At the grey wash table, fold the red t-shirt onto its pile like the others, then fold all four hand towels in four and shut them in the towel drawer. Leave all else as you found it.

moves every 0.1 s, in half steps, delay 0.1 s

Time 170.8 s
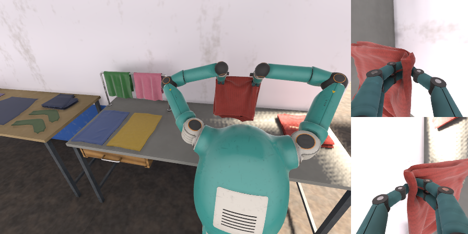C534 R627615519523553581486585449004t500496644i512516645m488516646e679591440 L579616533523553581515415551004t500505645i512484646m488484646e492606493

B501463502
B501462502
B501461502
B501461502
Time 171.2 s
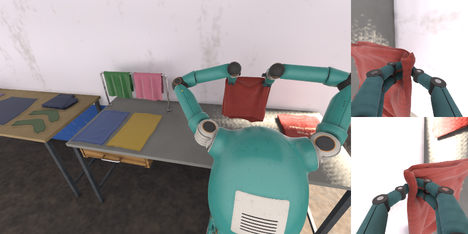C534 R640615515523553582486585449004t500496644i512516645m488516646e695591437 L593616529522553582514415551004t500505645i512484646m488484646e508606489

B501462502
B501462502
B501462502
B501463502
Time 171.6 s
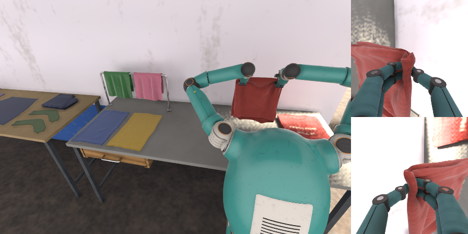C534 R656615511522553582486585449004t500496644i512516645m488516646e711591433 L608616525522553582514415552004t500505645i512484646m488484646e524606484

B501465502
B501466502
B501467502
B501469502
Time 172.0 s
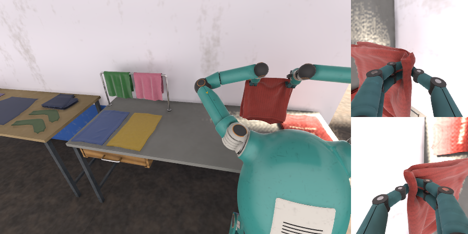C534 R672615507522553582487585449004t500496644i512516645m488516646e725591430 L624616521521553582514415552004t500505645i512484646m488484646e538606480

B501471501
B501473501
B501475501
B500478502
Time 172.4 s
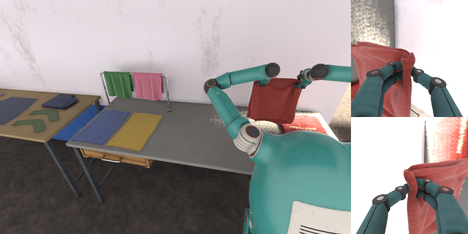C534 R683615505522553582487585449004t500496644i512516645m488516646e737591428 L635616518521553582514415552004t500505645i512484646m488484646e549606477

B500480501
B501483501
B501486501
B500489501
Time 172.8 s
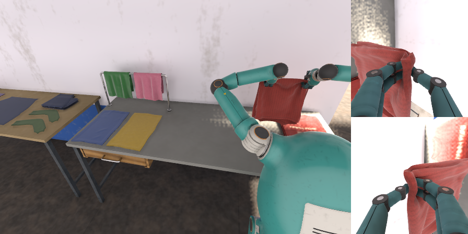C534 R689615504521553582487585448004t500496644i512516645m488516646e745591426 L641615516521553582513415552004t500505645i512484646m488484646e557606475

B500491500
B500494500
hold
hold
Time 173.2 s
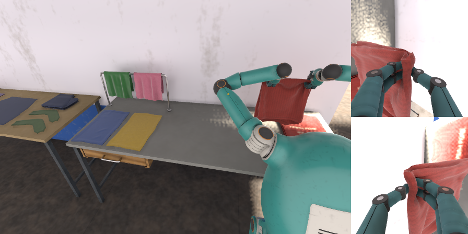C534 R692615503521553582487585449004t500496644i512516645m488516646e747591426 L644615516521553582513415552004t500505645i512484646m488484646e559606474

B500499500
B500498500
B500497500
B500496500
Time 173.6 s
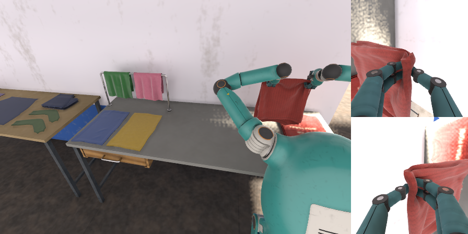C534 R692615503521553582487585448004t500496644i512516645m488516646e748591426 L644615516521553582513415552004t500505645i512484646m488484646e560606474

B500495501
B500494501
B500493500
B501493500
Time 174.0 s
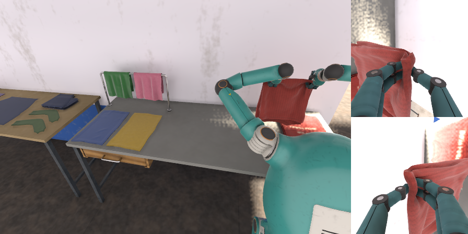C534 R694615502521553582487585448004t500496644i512516645m488516646e750591425 L646616515521553582513415552004t500505645i512484646m488484646e562606473

B501493500
B500492501
B500491501
B500491500
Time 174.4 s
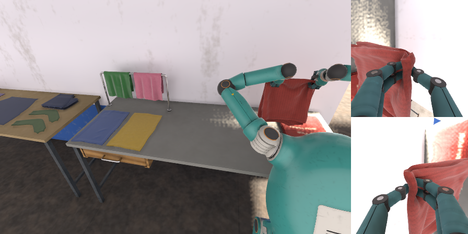C534 R697615502521553582487585448004t500496644i512516645m488516646e754591425 L649616514520553582513415552004t500505645i512484646m488484646e565606472

B500490500
B500490501
B501490501
B501490500
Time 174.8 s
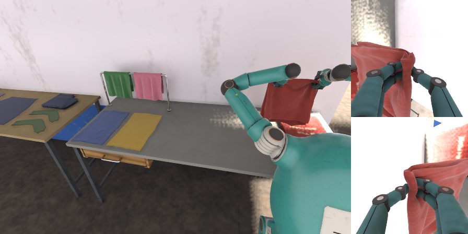C534 R702615501521553582487585448004t500496644i512516645m488516646e758591424 L654615513520553582513415552004t500505645i512484646m488484646e570606471

B500489500
B500489501
B500490501
B500490501
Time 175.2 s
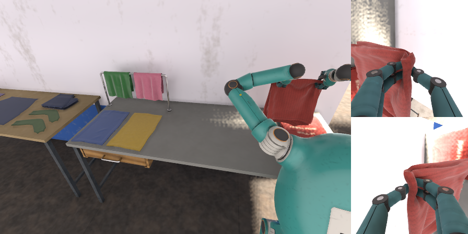C534 R707615500521553582487585448004t500496644i512516645m488516646e762591423 L659615512520553582513415552004t500505645i512484646m488484646e574606470

B500490500
B501490500
B501490501
B500491501
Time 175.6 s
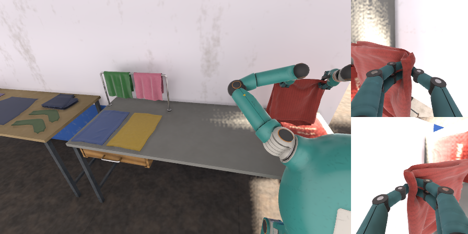C534 R711615499521553582488585448004t500496644i512516645m488516646e767591422 L663616511520553582513415552004t500505645i512484646m488484646e578606469

B500492500
B500492500
B500493501
B500494501
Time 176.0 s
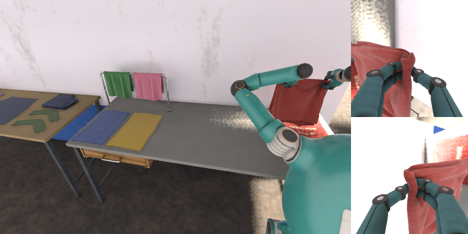C534 R713615498520553582488585448004t500496644i512516645m488516646e770591421 L665616510520553582513415552004t500505645i512484646m488484646e581606468

B500494500
B500495500
B500496500
B500497500
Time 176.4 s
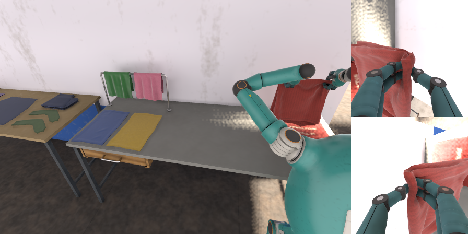C534 R716615498520553582488585448004t500496644i512516645m488516646e772591421 L668616510520553582513415552004t500505645i512484646m488484646e584606467

B500498500
hold
B500499500
hold
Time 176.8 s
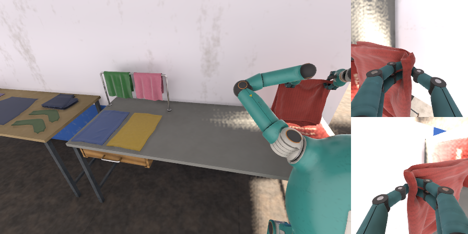C534 R716615497520553582488585448004t500496644i512516645m488516646e773591421 L668616510520553582513415552004t500505645i512484646m488484646e584606467

hold
hold
hold
hold
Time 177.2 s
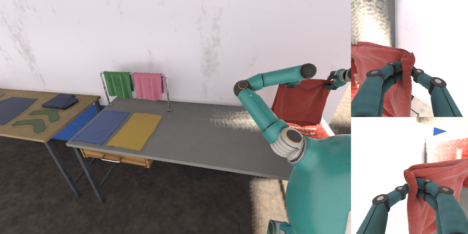C534 R716615497520553582488585448004t500496644i512516645m488516646e773591421 L668616510520553582513415552004t500505645i512484646m488484646e584606467

hold
hold
hold
hold
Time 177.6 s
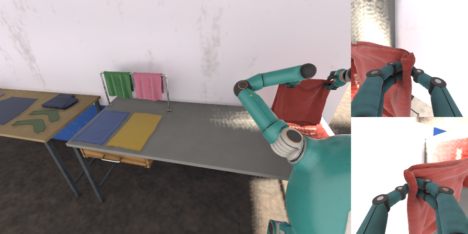C534 R716615497520553582488585448004t500496644i512516645m488516646e773591421 L668616510520553582513415552004t500505645i512484646m488484646e584606467

hold
hold
hold
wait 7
R505500503 L505500503
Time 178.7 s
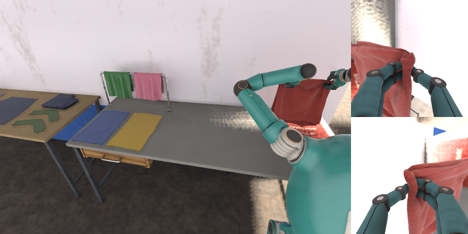C534 R716615497520553582488585448004t500496644i512516645m488516646e773591421 L668616510520553582513415552004t500505645i512484646m488484646e584606467

R511500506 L511498506
R520498511502500500500 L520498511502500500500
R529496517504500499500 L527498516504500499500
R539496524504500499500 L539498524504500499500
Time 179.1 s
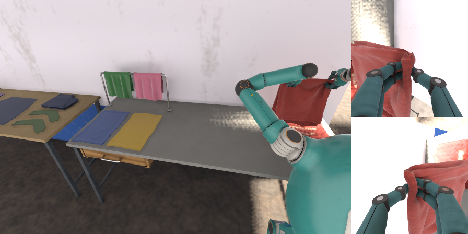C534 R721615501521552583488586450004t500496644i512516645m488516646e775593420 L673615513520552583513415551004t500505645i512484646m488484646e588606469

R548498530504500499500 L546496531506500497500
R555498537506500499500 L553496537506500497500
R558498541508500499500 L556498541506500499500i500512496
R559498545508500499500 L554498543508500499500
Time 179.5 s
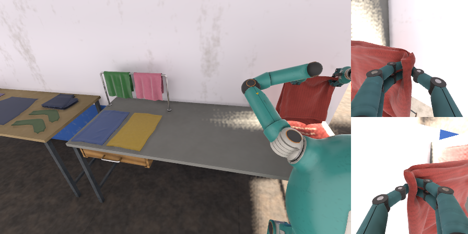C534 R732615508521549585488587453004t500496644i512516645m488516646e781597418 L684614520520549585512413548004t500505645i512484646m488484646e599606472

R555498547508500497500 L553498546508500497500
R549498548508500497500 L549500548508500497500
R545500549508500499500e506510501 L543500551510502498500
R540500552508500499500 L538500552508502499500
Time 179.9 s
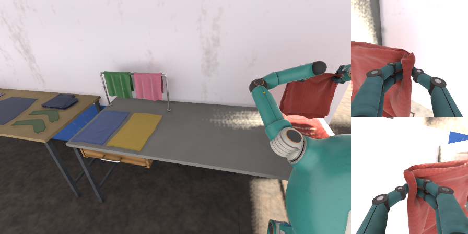C534 R743614519522544587489590457003t500496644i512516645m488516645e784600417 L695614531521544587511410543004t500505645i512484646m488484646e609609475

R536498553508500499500 L536500553508500497500
R532502555508500499500 L532502555510500496500e535506504
R528504558508500497500 L528506558510500498500
R526508558508500497500 L526506558508500499500
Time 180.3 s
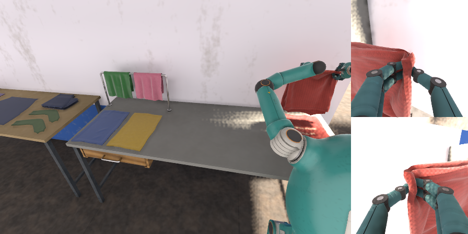C534 R751615533523538590491592463003t500496644i512516645m488516645e782603421 L703615545522538590509408537004t500505645i512484646m488484646e618610476

R527512560510500498500 L525514561508500499500
R527514560510500498500 L525514563510500496500
R524516559510498498500 L523516561510500496500
R522516555510500496500 L518516556510500498500
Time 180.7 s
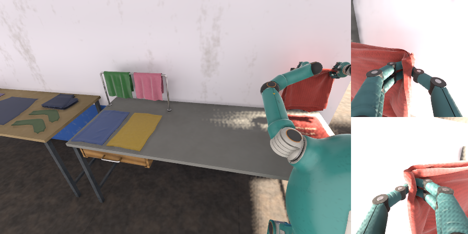C534 R757618547523532592492595469003t500496644i512516645m488516645e779609427 L708618559522532592508405531004t500505645i512484646m488484646e626615477

R519514550508500497500 L515516550508500499500
R512512543506500499500 L513514542506500497500
R508510533506500499500 L510510533506502497500
R506506521 L506506521
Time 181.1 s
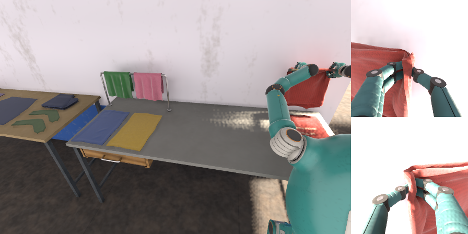C534 R759621556523528593493596473003t500496644i512516645m488516645e775613433 L711621568523528593507404527004t500505645i512484646m488484646e633619477

R504504511 L502504512502500500500
hold
R500500500 L500500500
hold
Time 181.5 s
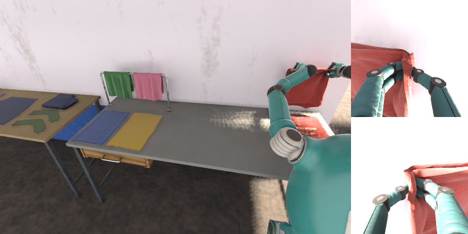C534 R760621557523528593494596473003t500496644i512516645m488516645e774613434 L711621569523528593507404527004t500505645i512484646m488484646e634620476

hold
hold
hold
hold
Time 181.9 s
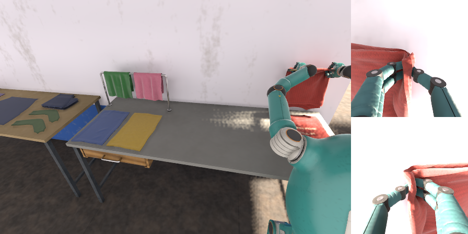C534 R760621557523528593494596473003t500496644i512516645m488516645e774613434 L711621569523528593507404527004t500505645i512484646m488484646e634620476

hold
hold
hold
hold
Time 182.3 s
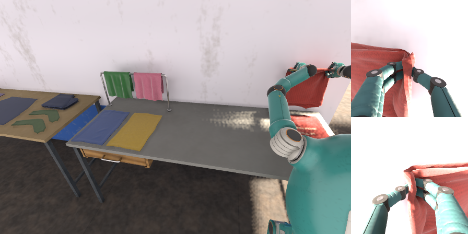C534 R760621557523528593494596473003t500496644i512516645m488516645e774613434 L711621569523528593507404527004t500505645i512484646m488484646e634620476

hold
hold
hold
hold
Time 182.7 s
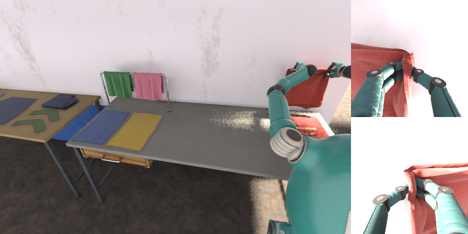C534 R760621557523528593493596473003t500496644i512516645m488516645e774613434 L711621569523528593507404527004t500505645i512484646m488484646e634620476

hold
hold
R499504496 L499504496
R499508492498500500500 L499510492498500500500
R498518486494500501500 L496518487494500501500
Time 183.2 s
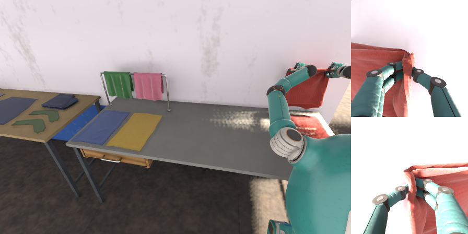C534 R759622556523529593493596472003t500496644i512516645m488516645e775614433 L711623568523529593507404528004t500505645i512484646m488484646e634620477

R495526481492500501500 L495524481492500501500
R493536473490500504500 L493534473490500504500
R492540465489500504500 L492540465489500504500
R491544461488500502500 L489544461488500502500
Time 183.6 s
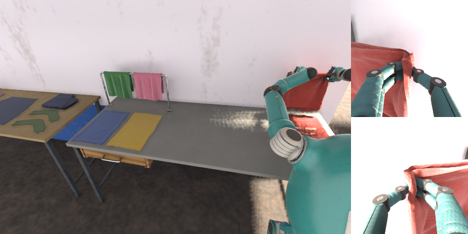C534 R758630550522535591491594466003t500496644i512516645m488516645e779614431 L710630562523536591509407535004t500505645i512484646m488484646e629621478

R491548461488500502500 L489546461488500502500
R489548461487500504500e518498485 L491546459488500502500
R489546459487500504500 L491546459489500504500e478502504
R490544457488500502500 L488546457489498504500
